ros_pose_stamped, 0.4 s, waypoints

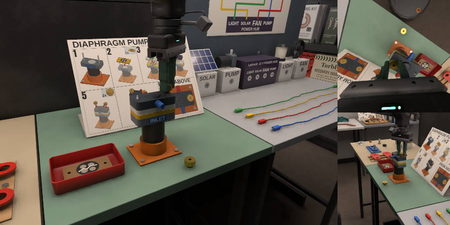R 311 502 179, 0 0 -100, -99 11 0, 25. Camera -204 330 340, 87 29 -40, 32 -95 1
pose: {position: {x: 0.3106, y: 0.5024, z: 0.1794}, orientation: {x: -0.665, y: 0.746, z: 0.000, w: 0.000}}
gripper: {position: 0.0253}

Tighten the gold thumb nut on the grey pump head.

pose: {position: {x: 0.3107, y: 0.5023, z: 0.1807}, orientation: {x: -0.663, y: 0.748, z: 0.000, w: 0.000}}
gripper: {position: 0.0363}
